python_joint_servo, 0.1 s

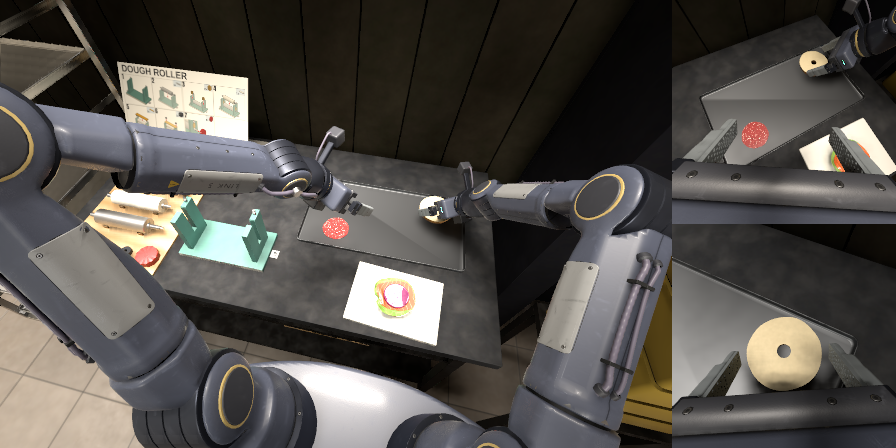R joints 1 59 -3 79 24 12 118, 672 -136 45, 51 31 -80, 53 -85 0, 105. L joints 13 18 29 120 131 -15 17, 490 102 237, 55 -34 -77, -54 -84 -1, 110. Torso joints 493. Base. Camera 45 18 747, 57 14 -81, 24 -97 0
right.servo_j([0.022, 1.037, -0.054, 1.383, 0.416, 0.204, 2.066])
right.gripper.move(0.105)
left.servo_j([0.228, 0.317, 0.498, 2.091, 2.287, -0.270, 0.300])
left.gripper.move(0.110)
torso.move(0.493)
base.move(0.000, 0.000, 0.000)

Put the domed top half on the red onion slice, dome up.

right.servo_j([0.031, 1.101, -0.045, 1.327, 0.421, 0.192, 2.057])
left.servo_j([0.229, 0.316, 0.498, 2.092, 2.287, -0.270, 0.300])
